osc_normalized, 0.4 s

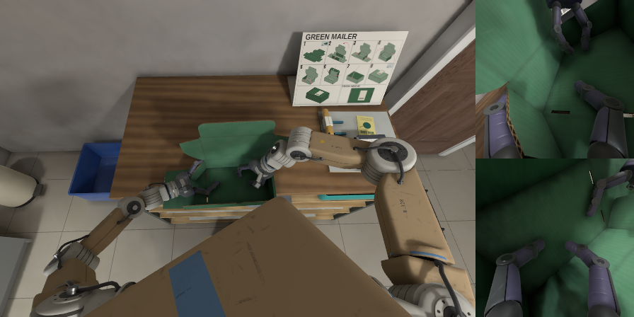R 395 -20 29, -1 46 -89, 48 78 40, 33, tips 0 -25 146, 0 25 146. L 419 106 31, 44 -87 -22, -83 -30 -47, 78, tips 0 40 146, 0 -54 146. Base. Camera 118 21 810, 42 -2 -91, -3 -100 0

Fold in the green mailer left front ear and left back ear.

[-0.009, -0.002, -0.077, 0.015, 0.003, -0.003, 0.41, 0.000, -0.027, 0.004, 0.000, 0.000, 0.000, -0.009, -0.005, 0.006, 0.000, 0.000, 0.000, -0.30, 0.000, 0.000, 0.000, 0.000, 0.000, 0.000, 0.000, 0.000, 0.000]
